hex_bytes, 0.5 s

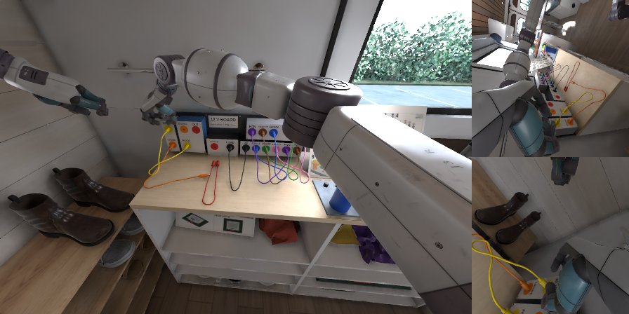R -308 278 634, 4 92 39, -100 1 6, 14, tips 24 34 133, 26 83 135, 8 54 93. L -438 174 481, 5 76 64, -100 0 8, 13, tips 24 -35 133, 26 -82 135, 9 -54 93. Base. Head 0 35. Camera 455, 0 58 81, 100 0 0

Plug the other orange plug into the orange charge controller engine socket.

A946888309767B3B7CE26800800800800800800800800800800800800800800800E34800800800800800800800800800800800800800800
